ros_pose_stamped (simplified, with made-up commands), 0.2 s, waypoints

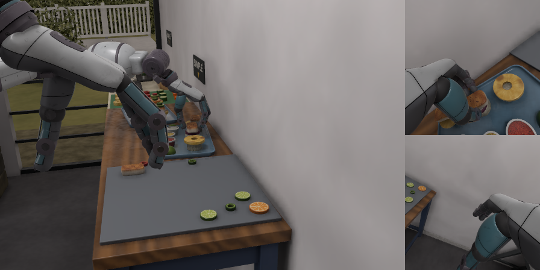R 582 -329 312, 1 0 -100, 100 0 1, 119, tips 21 -14 152, 30 130 154, 6 130 155. L 749 554 70, 0 0 -100, -100 -1 0, 39, tips 21 -27 154, 34 -87 154, 9 -87 154. Camera 679 -805 496, 7 94 -33, 100 -9 -3
right_pose: {position: {x: 0.5820, y: -0.3289, z: 0.3121}, orientation: {x: 0.706, y: 0.708, z: 0.005, w: 0.004}}
right_gripper: {position: 0.1190}
right_thumb: {thumb_x: 0.0213, thumb_y: -0.0136, thumb_z: 0.1519}
right_index: {index_x: 0.0299, index_y: 0.1296, index_z: 0.1536}
right_middle: {middle_x: 0.0058, middle_y: 0.1303, middle_z: 0.1545}
left_pose: {position: {x: 0.7487, y: 0.5537, z: 0.0698}, orientation: {x: 0.711, y: -0.703, z: -0.001, w: 0.001}}
left_gripper: {position: 0.0392}
left_thumb: {thumb_x: 0.0214, thumb_y: -0.0272, thumb_z: 0.1538}
left_index: {index_x: 0.0341, index_y: -0.0866, index_z: 0.1543}
left_middle: {middle_x: 0.0091, middle_y: -0.0869, middle_z: 0.1545}

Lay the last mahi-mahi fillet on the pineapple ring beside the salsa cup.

right_pose: {position: {x: 0.5821, y: -0.3290, z: 0.3123}, orientation: {x: 0.706, y: 0.708, z: 0.005, w: 0.004}}
right_thumb: {thumb_x: 0.0212, thumb_y: -0.0135, thumb_z: 0.1519}
right_index: {index_x: 0.0300, index_y: 0.1295, index_z: 0.1536}
left_pose: {position: {x: 0.7487, y: 0.5537, z: 0.0708}, orientation: {x: 0.711, y: -0.703, z: -0.001, w: 0.001}}
left_gripper: {position: 0.0470}
left_thumb: {thumb_x: 0.0215, thumb_y: -0.0235, thumb_z: 0.1538}
left_index: {index_x: 0.0341, index_y: -0.0902, index_z: 0.1543}
left_middle: {middle_x: 0.0091, middle_y: -0.0905, middle_z: 0.1545}
